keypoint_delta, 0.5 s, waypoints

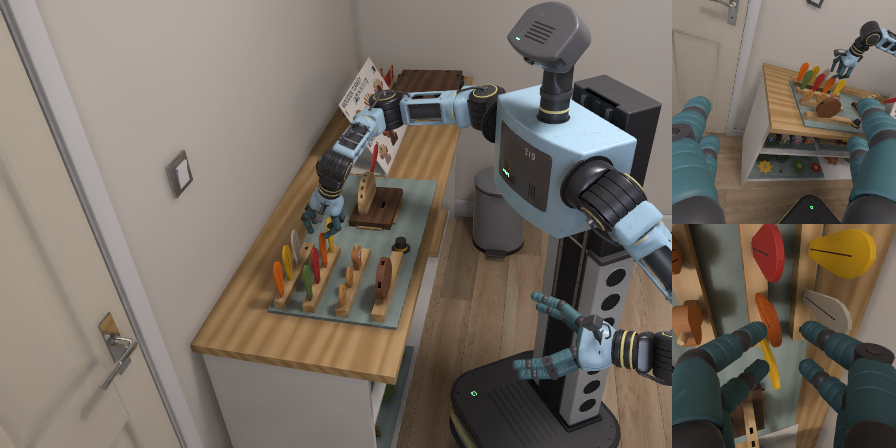R -134 951 1314, -27 94 20, -92 -31 22, 26, tips 19 -21 131, 19 21 131, -19 21 131, -19 -21 131. L 261 803 744, -83 23 50, 41 -35 84, 112, tips 19 66 131, 19 -66 131, -19 -66 131, -19 66 131. Base. Camera 1125, -6 58 81, 100 10 0

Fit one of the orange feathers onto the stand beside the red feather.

R499527500492497502510503498t500504500i500495500m500495500r500504500 L500500500500500500500500500 B500500500
